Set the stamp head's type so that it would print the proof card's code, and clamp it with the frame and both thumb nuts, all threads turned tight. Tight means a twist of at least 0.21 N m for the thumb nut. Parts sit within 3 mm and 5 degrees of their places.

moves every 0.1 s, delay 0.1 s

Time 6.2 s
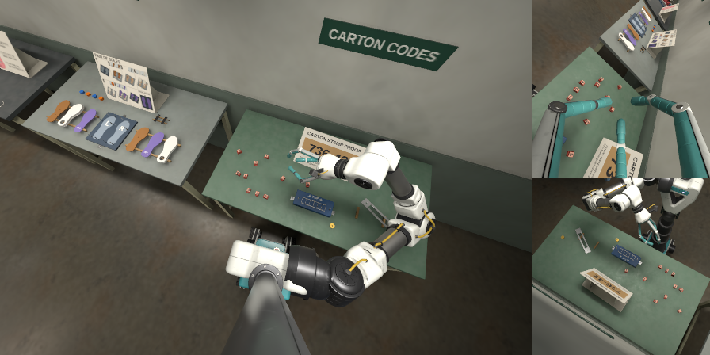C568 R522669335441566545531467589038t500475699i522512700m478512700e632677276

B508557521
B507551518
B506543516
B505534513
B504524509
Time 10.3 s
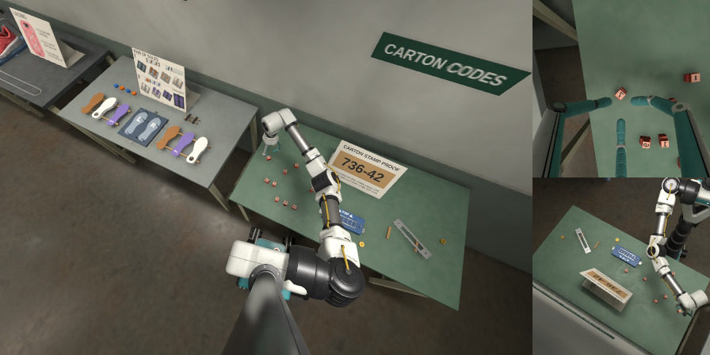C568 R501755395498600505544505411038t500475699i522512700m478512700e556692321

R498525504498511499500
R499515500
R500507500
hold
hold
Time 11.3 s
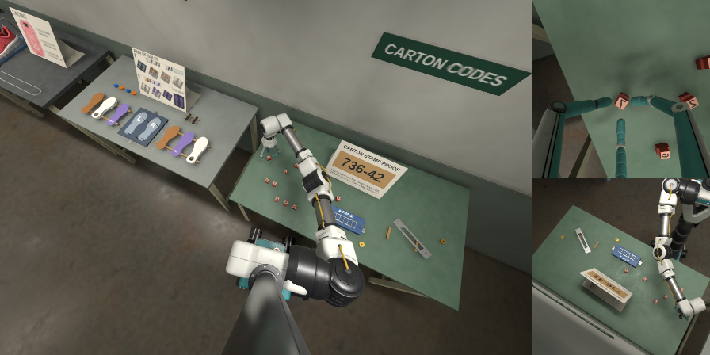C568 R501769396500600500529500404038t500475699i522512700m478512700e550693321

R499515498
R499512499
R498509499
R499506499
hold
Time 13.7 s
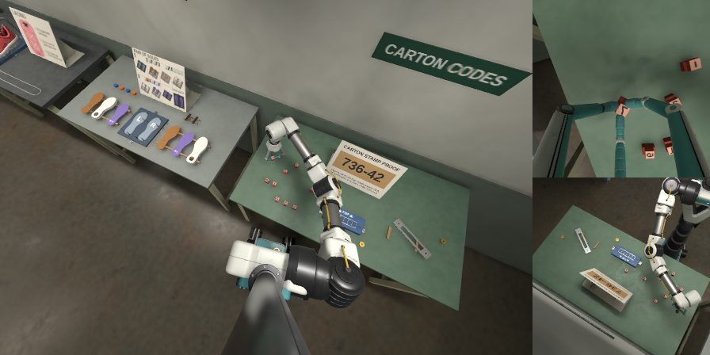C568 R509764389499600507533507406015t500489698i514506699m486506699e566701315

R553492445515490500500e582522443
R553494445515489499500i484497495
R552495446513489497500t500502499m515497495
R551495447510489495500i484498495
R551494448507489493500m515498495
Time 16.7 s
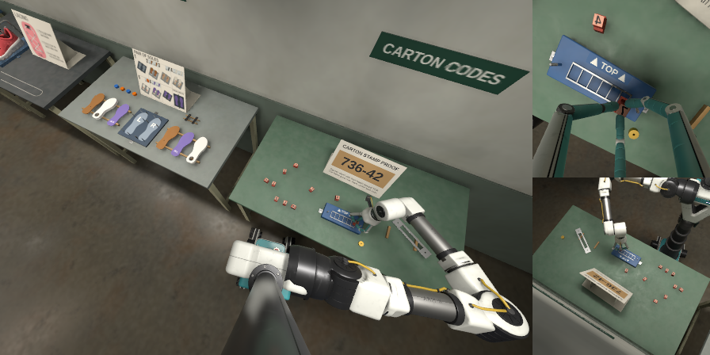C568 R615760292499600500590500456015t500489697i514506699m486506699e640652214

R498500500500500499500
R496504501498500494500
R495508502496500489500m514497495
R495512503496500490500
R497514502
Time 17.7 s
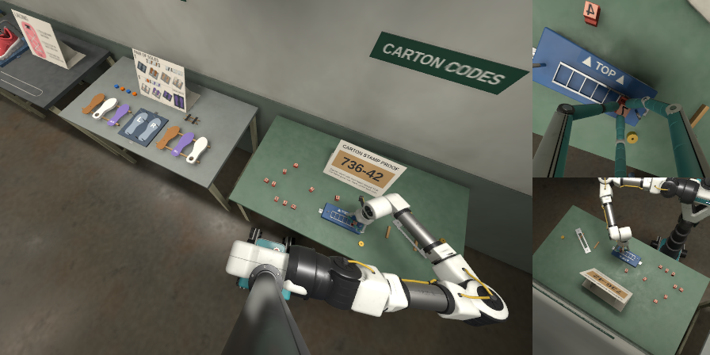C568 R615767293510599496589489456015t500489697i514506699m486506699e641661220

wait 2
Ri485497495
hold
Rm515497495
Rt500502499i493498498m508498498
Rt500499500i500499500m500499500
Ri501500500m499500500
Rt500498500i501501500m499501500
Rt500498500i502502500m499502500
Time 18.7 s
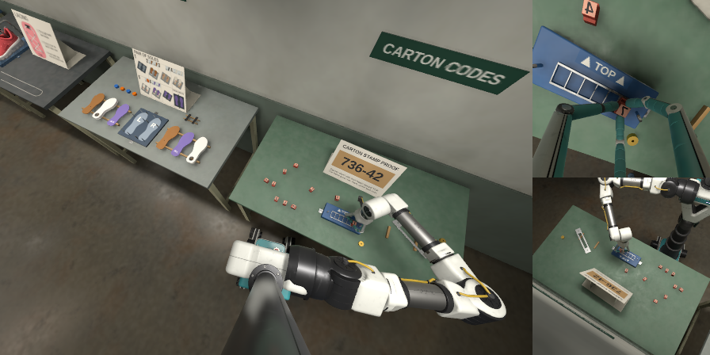C568 R615768293511599496589489456018t500488697i515507699m484507699e641662221

Rt500497500i502502500m498502500
Rt500492501i505504500m494504500
Rt500491501m495504500
Rt500492501m498503500
Rt500496501
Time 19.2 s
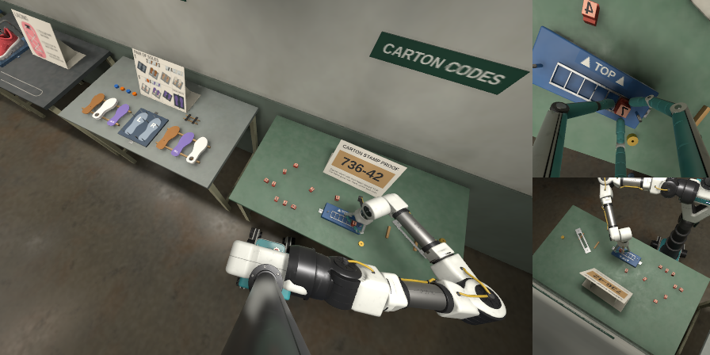C568 R615768293511599496589489456033t500479698i520511699m478511699e641662221

R499494499t500498501i501501500
R499486499
R495475502502506499500
R489466508505517498500
R481466515509529498500
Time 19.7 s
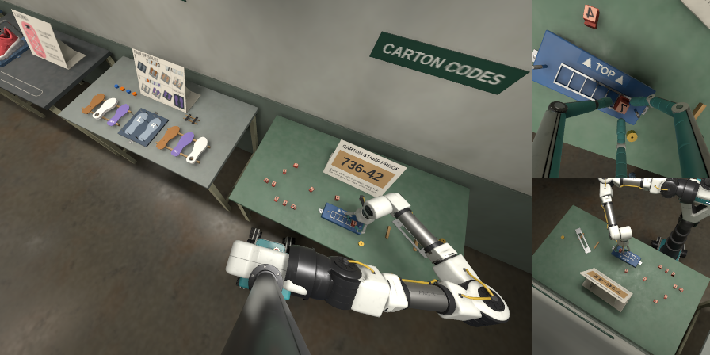C568 R614763293511599497588489454036t500476699i521512699m479512699e641660220

R474473522514538498500
R470483525518543499500
R470491525520545500500
R471495524521546502500
R472497523521546505500
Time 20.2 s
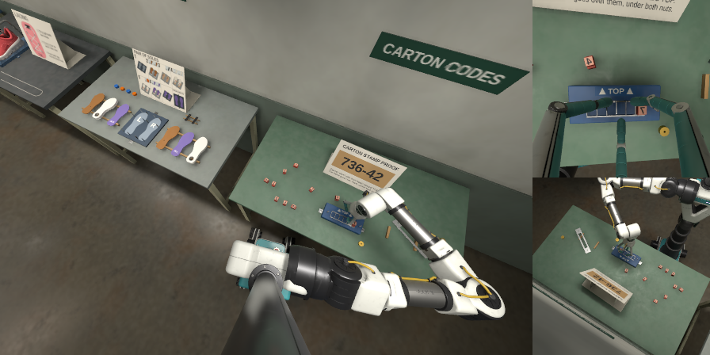C568 R605755303515598511551502414036t500476699i521512699m479512699e641662222

R473498523519547508500
R474498523517547511500
R475499523514548513500
R475499523512548514500
R475499523510548515500e496523522
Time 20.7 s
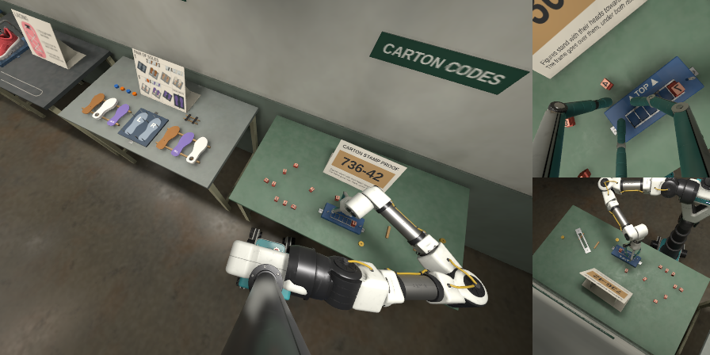C568 R595754314515596525486527405036t500476699i521512699m479512699e641670228

R475498523509548515500
R476498523508548515500
R476499523508548516500
R476499523508548516500
R476500523507548516500
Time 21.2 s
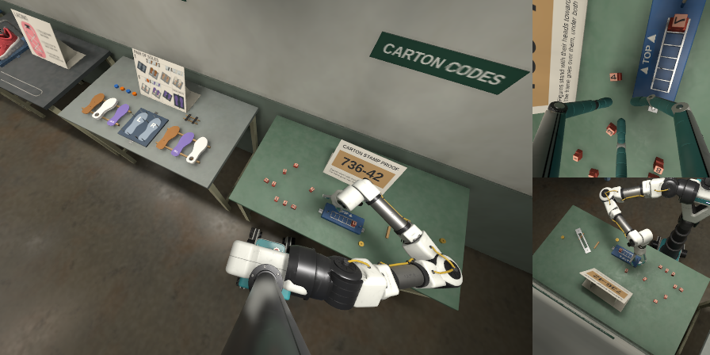C568 R585754323512595527425527440036t500476699i521512699m479512699e638682239

R475500524505548516500
R475502525501548517500
R474503526498547517500
R475505527494547516500e475532539
R474508528491547514500
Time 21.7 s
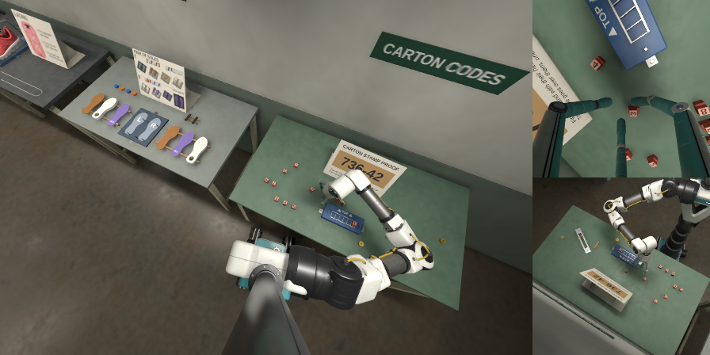C568 R576755333507597524400507502036t500476699i521512699m479512699e632696251

R474512529488548513500
R475519527487546510500
R479525523487543507500
R485528516490535504500
R491525509494526502500
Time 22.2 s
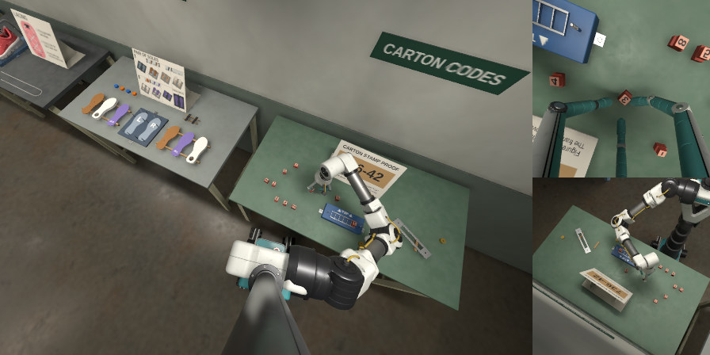C568 R566763342501600504421498562036t500476699i521512699m479512699e618709268

R495519503498516501500
hold
hold
hold
hold
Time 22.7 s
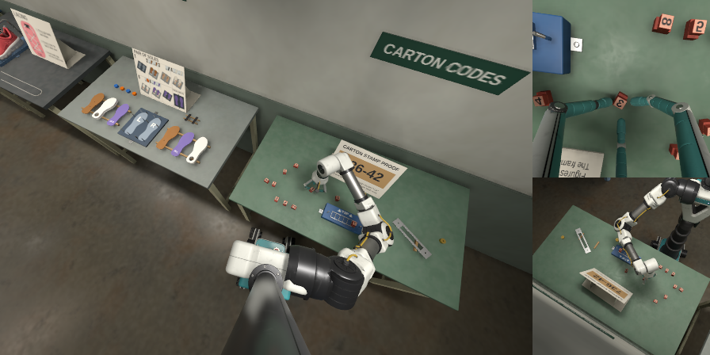C568 R565769344500600501434500575036t500476699i521512699m479512699e613714270

R499505499
R499510499
R499514499499500499500
R499513500
R499510500
R499507500
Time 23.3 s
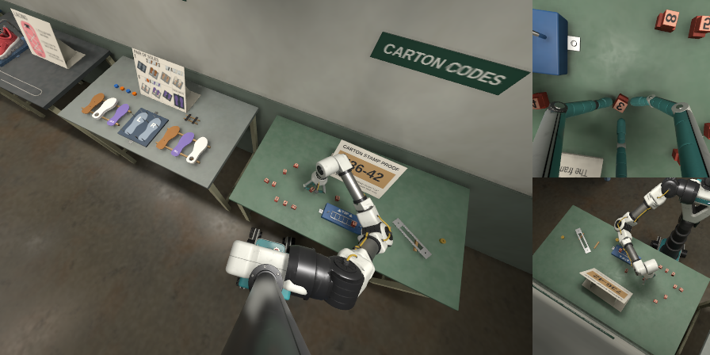C568 R565773344500600500434500575036t500476699i521512699m479512699e612715270

hold
hold
hold
hold
Rt500505500i496498500m504498500
Rt500510500i491495500m509495500
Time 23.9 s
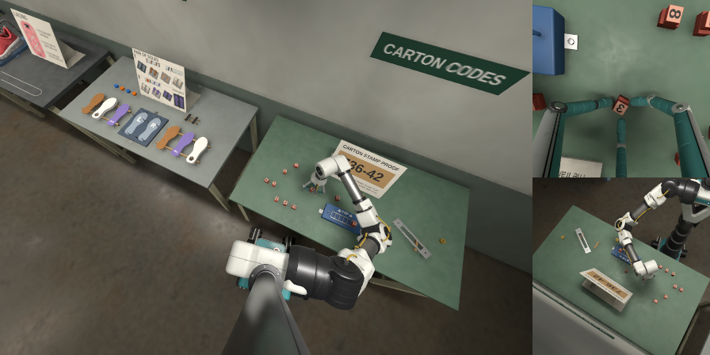C568 R565775344501600500434501575036t500476699i521512699m479512699e612715270

Rt500506500i494497500m505497500
Rt500504499i495497499m505497499
Rt500507497i490494496m510494496
Rt500510497i487493495m514492495
R499494499
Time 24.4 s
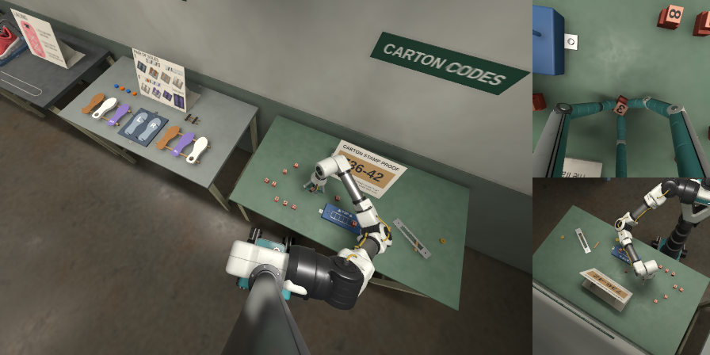C568 R565775344501600500434501575019t500485698i515508699m486507699e612715270

R499486499500499500500t500505499i487495496m513496496
R504476497502491500500
R511469493505477499500i486495496
R520468488509465496500t500505498
R526474483512457494500
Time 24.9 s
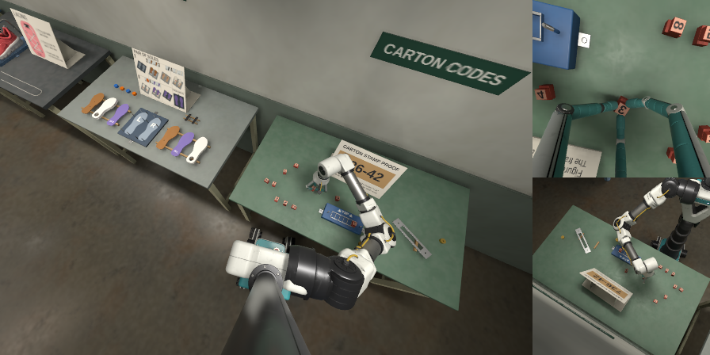C568 R567768343501600503425499566017t500487698i514507699m486507698e615713269

R528482479512455491500i486496495m513497496
R528489478512454489500
R527492478510453486500t500504499m514497496
R526494478507453485500
R525495478504453484500
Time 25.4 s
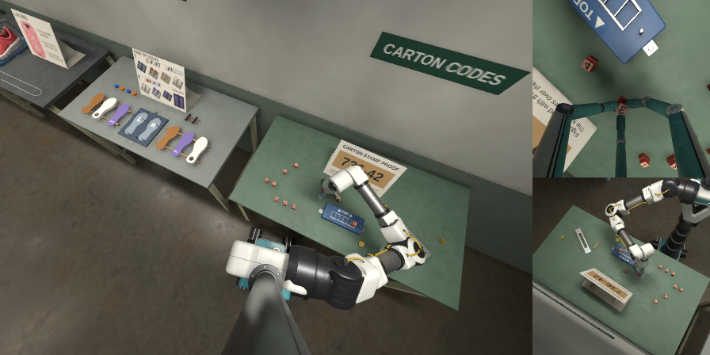C568 R579762337507597522400505508016t500488698i514507699m486507699e629700254

R524494479500453484500i485496495
R522494479497453484500
R521494479494453484500
R521495479493453485500m515497495
R520495478492453485500t500503499
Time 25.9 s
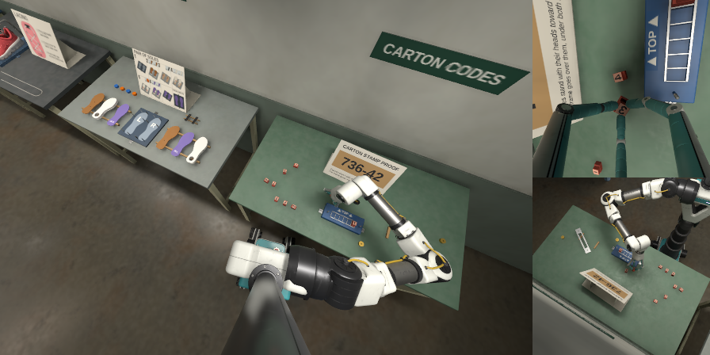C568 R589760329512596527420525445017t500488698i514507699m486507699e636687242

R520495477492453485500i485496495
R518495476492453485500
R518494476491453486500i485497495
R517494475491453487500
R517494475489452488500
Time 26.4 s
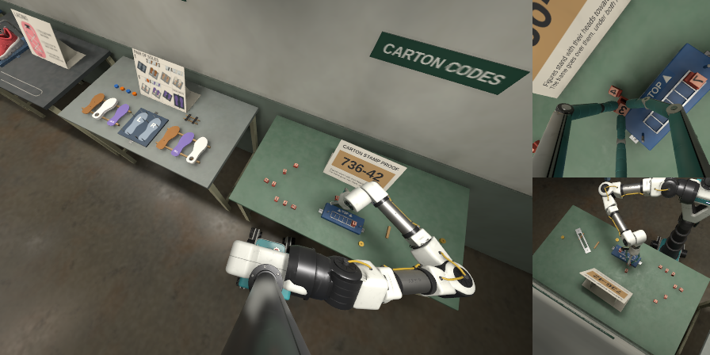C568 R598758320514596525477528407017t500488698i514508699m486508699e640676233

R517494474487452490500t500502500
R517494473485453493500
R517494472484453497500
R517494471484453500500
R517495468484453503500m516497495
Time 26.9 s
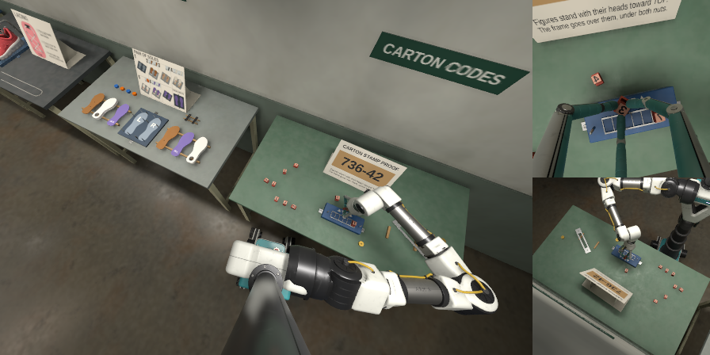C568 R605757308511598515543509410017t500487698i514508699m486508699e641665225

R516500468486454505500t500502499
R514507469488457506500
R510513475492465505500m515498495
R506516485496476503500
R501514493498486501500t500501500i485497495
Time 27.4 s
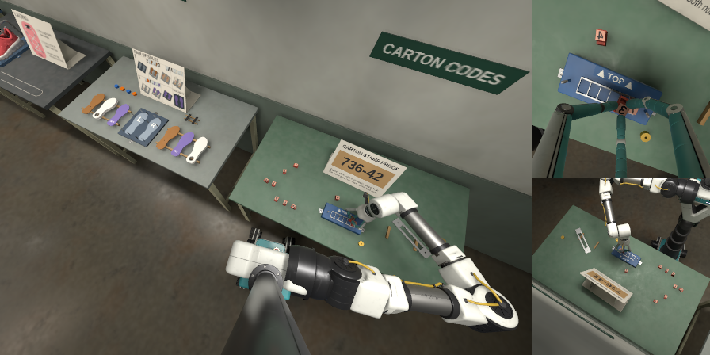C568 R610759296500600501586500449017t500487698i514508699m487508699e641657218

R499509497
hold
hold
Ri484498495
hold
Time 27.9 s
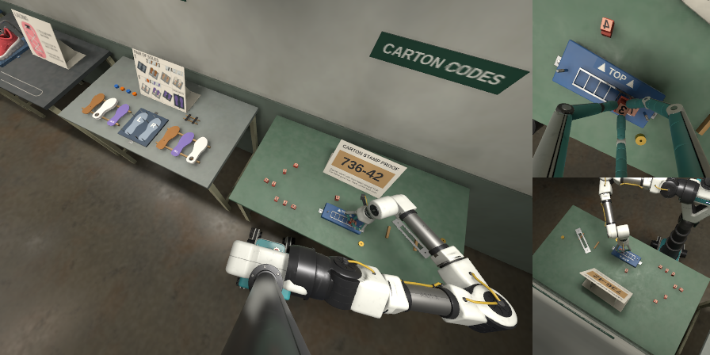C568 R610762295500600500590500456017t500487698i514508699m487508699e641657218

hold
hold
R497504501499499497500
R497509502498498495500
R496511502
R498510501498499497500
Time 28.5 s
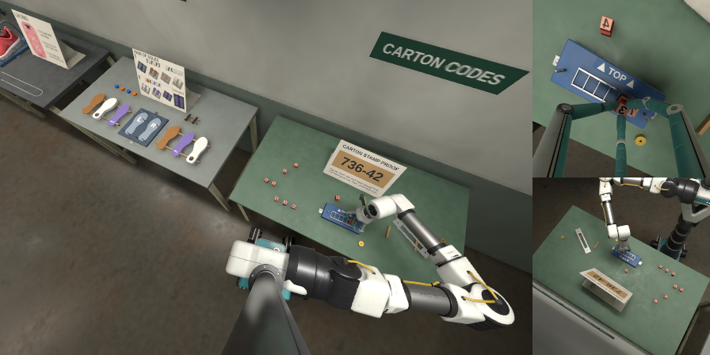C568 R610764295502600499590498457017t500487698i514508699m486508699e641659219

R498508500
R499506499
R499504499
Ri485497495
hold
